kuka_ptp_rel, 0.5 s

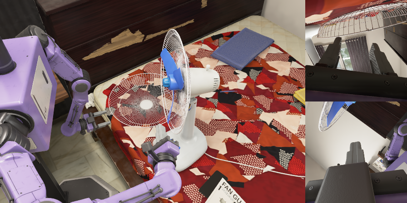R joints 107 65 51 98 32 -67 40, 510 -166 568, 7 99 -10, -74 -2 -68, 0. L joints 31 6 7 59 -37 133 -65, 253 334 84, 91 36 -21, -26 88 39, 58. Torso joints 835. Base. Camera 453 -767 1361, 4 68 -73, 99 -13 -6

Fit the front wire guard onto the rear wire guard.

R: GRIP(1.0)
L: PTP_REL {A1 -4.83, A2 5.73, A3 9.66, A4 -5.59, A5 -9.24, A6 -3.58, A7 41.32}
